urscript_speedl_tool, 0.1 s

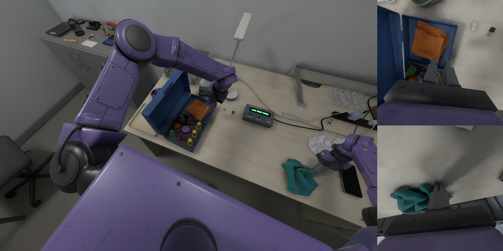R 641 676 93, -24 89 -38, 85 0 -53, 2. L 122 555 433, -12 98 15, 88 18 -45, 19. Base. Head 25 62. Camera 697, 0 88 47, 100 0 0

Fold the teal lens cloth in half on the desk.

speedl(in_tool([-0.016, -0.003, -0.025, 0.02, 0.03, -0.01]), a=5) # right
rq_move(251) # right
speedl(in_tool([-0.008, 0.013, -0.013, -0.11, 0.03, 0.12]), a=5) # left
rq_move(202) # left
set_base([0.000, 0.000, 0.00])
set_head([0.00, 0.00])
